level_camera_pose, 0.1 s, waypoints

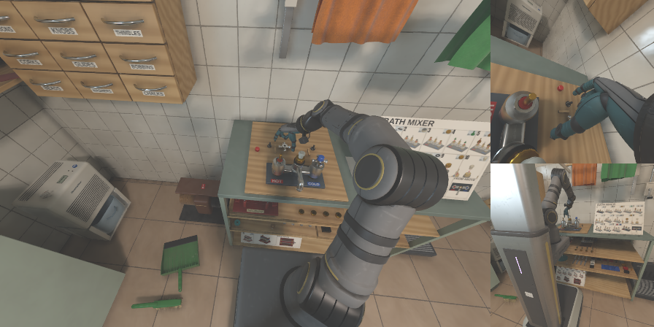R 157 507 519, 0 100 0, -71 0 71, 52, tips 13 -4 104, 13 85 105, 5 36 63. Base. Camera 1405, 0 77 63, 100 0 0
R539627380500600500429500571052t500500500i500500500m500500500 B500500500

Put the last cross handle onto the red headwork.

R541625385500600500429500571036t500512500i500488500
